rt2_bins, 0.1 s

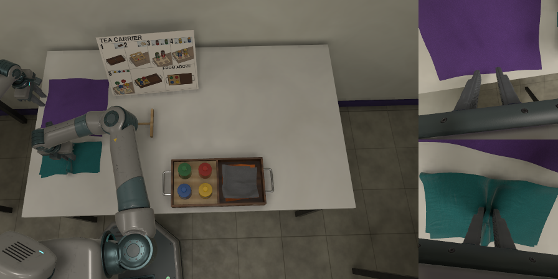R 519 124 16, 0 0 -100, -9 -100 0, 20. L 791 229 83, 0 0 -100, -99 12 0, 33. Base. Camera 60 -456 1417, 32 -4 -95, -12 -99 0

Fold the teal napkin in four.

0 128 127 127 128 128 128 203 128 128 128 128 128 128 189 128 128 128
